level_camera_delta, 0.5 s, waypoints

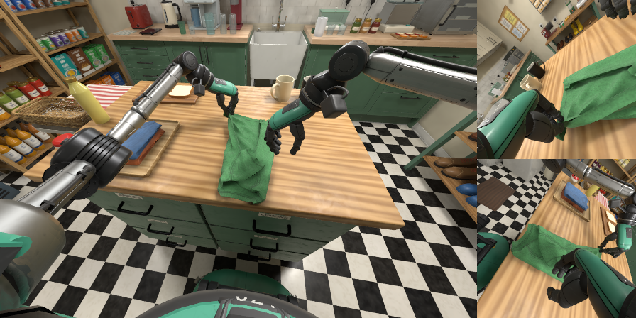R 119 307 296, 21 97 -9, -91 22 35, 26, tips 15 26 125, 21 67 125, 4 67 125, -13 68 122, -28 70 109. L -37 347 545, 8 99 14, -95 12 -28, 0, tips 15 -37 125, 22 -50 126, 3 -45 125, -12 -47 122, -28 -88 109. Base. Head 9 43. Camera 1307, -1 76 65, 100 2 0

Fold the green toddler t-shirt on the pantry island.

R500500500500500500501t501501500i500500500m500500500r500500500l500500500 L504516500506500534500t504466483i496521489m502508495r500499500l500501500
